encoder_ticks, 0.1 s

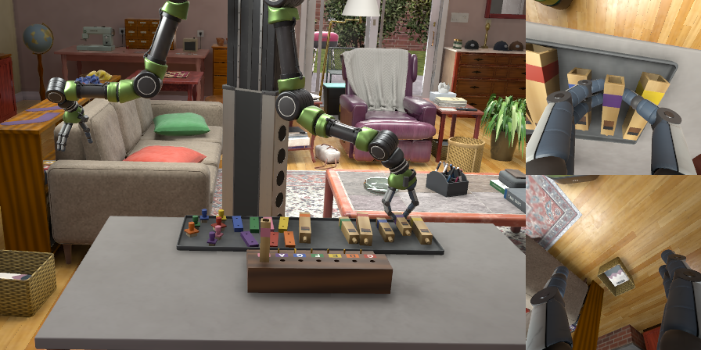R joints 55 13 78 -35 -112 -62, 274 -599 115, 0 0 -100, 100 0 0, 126, tips 0 -75 146, 12 74 147, -12 74 147. L joints 86 4 79 -27 -52 -127, 88 681 50, 8 4 -100, -59 81 -2, 20, tips 0 19 144, 12 -18 146, -12 -19 146. Torso joints 786. Base. Camera 1790 1198 722, -81 -49 -31, -53 85 3
2674,2191,2939,1653,769,1338,126,0,-75,146,12,74,147,-12,74,147,3023,2089,2944,1744,1461,603,20,0,19,144,12,-18,146,-12,-19,146,786,0,0,2048

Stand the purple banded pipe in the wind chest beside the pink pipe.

2674,2191,2939,1653,769,1338,126,0,-75,146,12,74,147,-12,74,147,2987,2135,2984,1809,1211,692,5,0,1,136,12,-2,140,-12,-4,140,786,0,0,2048
